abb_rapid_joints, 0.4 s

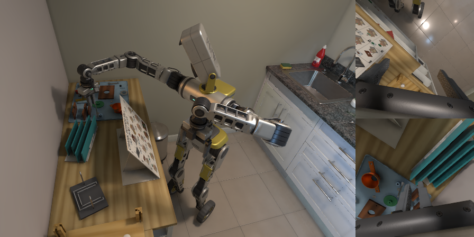R joints 123 71 -121 74 -80 93 -103, 438 -515 213, 0 0 -100, 97 24 0, 17. L joints 133 45 -103 108 -56 98 -118, 364 174 344, 0 0 -100, 0 100 0, 110. Torso joints 477. Base. Camera 917 511 1047, -59 -47 -66, -67 74 8
T_ROB_R: MoveAbsJ [123.0,71.1,-121.3,74.2,-80.2,93.0,-103.1], vmax, fine, tool0;
T_ROB_R: g_MoveTo 16.5;
T_ROB_L: MoveAbsJ [133.0,44.8,-102.6,108.1,-55.9,98.2,-117.6], vmax, fine, tool0;
T_ROB_L: g_MoveTo 110.0;
Set_torso [476.7];
Set_base [0.0,0.0,0.0];

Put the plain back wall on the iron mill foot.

T_ROB_R: MoveAbsJ [119.9,74.5,-121.8,67.1,-81.8,90.3,-95.0], vmax, fine, tool0;
